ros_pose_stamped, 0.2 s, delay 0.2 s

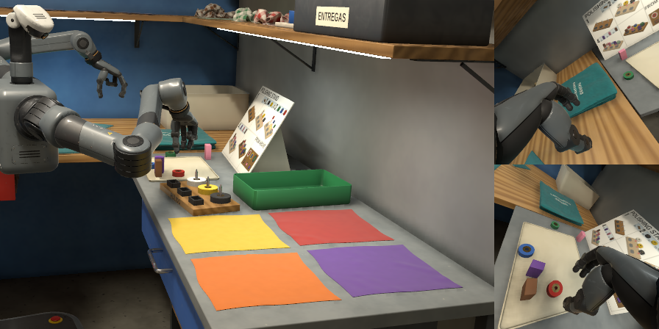R 519 -102 104, 0 0 -100, 72 69 0, 52, tips 17 13 123, 27 81 125, 6 81 125, -13 41 67. L 421 398 207, 1 0 -100, -100 -5 -1, 65, tips 17 -6 124, 27 -87 124, 6 -88 124, -13 -40 67. Base. Camera -194 -1966 549, 44 86 -24, 89 -44 5
right_pose: {position: {x: 0.5191, y: -0.1019, z: 0.1042}, orientation: {x: -0.391, y: -0.921, z: -0.001, w: 0.002}}
right_gripper: {position: 0.0519}
right_thumb: {thumb_x: 0.0169, thumb_y: 0.0126, thumb_z: 0.1234}
right_index: {index_x: 0.0267, index_y: 0.0812, index_z: 0.1247}
right_middle: {middle_x: 0.0056, middle_y: 0.0809, middle_z: 0.1247}
right_ring: {ring_x: -0.0131, ring_y: 0.0407, ring_z: 0.0670}
left_pose: {position: {x: 0.4207, y: 0.3984, z: 0.2075}, orientation: {x: -0.725, y: 0.689, z: -0.002, w: 0.004}}
left_gripper: {position: 0.0646}
left_thumb: {thumb_x: 0.0172, thumb_y: -0.0062, thumb_z: 0.1235}
left_index: {index_x: 0.0272, index_y: -0.0869, index_z: 0.1245}
left_middle: {middle_x: 0.0056, middle_y: -0.0876, middle_z: 0.1245}
left_ring: {ring_x: -0.0131, ring_y: -0.0403, ring_z: 0.0669}
base: {forward: 0.0000, left: 0.0000, turn_left: 0.000}

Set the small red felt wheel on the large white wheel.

right_pose: {position: {x: 0.5188, y: -0.0877, z: 0.0739}, orientation: {x: -0.384, y: -0.923, z: -0.004, w: 0.003}}
right_gripper: {position: 0.0518}
right_thumb: {thumb_x: 0.0170, thumb_y: 0.0123, thumb_z: 0.1234}
right_index: {index_x: 0.0265, index_y: 0.0814, index_z: 0.1247}
right_middle: {middle_x: 0.0056, middle_y: 0.0811, middle_z: 0.1247}
right_ring: {ring_x: -0.0132, ring_y: 0.0407, ring_z: 0.0671}
left_pose: {position: {x: 0.4205, y: 0.3980, z: 0.2077}, orientation: {x: -0.724, y: 0.689, z: -0.002, w: 0.004}}
left_gripper: {position: 0.0641}
left_thumb: {thumb_x: 0.0171, thumb_y: -0.0063, thumb_z: 0.1235}
left_index: {index_x: 0.0276, index_y: -0.0870, index_z: 0.1245}
left_middle: {middle_x: 0.0056, middle_y: -0.0878, middle_z: 0.1245}
left_ring: {ring_x: -0.0132, ring_y: -0.0399, ring_z: 0.0668}
